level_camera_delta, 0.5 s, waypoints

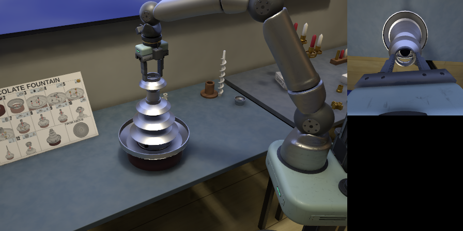R -72 504 1049, -1 100 0, 79 0 62, 57. Base. Camera 874, 0 54 84, 100 -1 0

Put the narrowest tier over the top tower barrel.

R500521500499500499488 B500500500
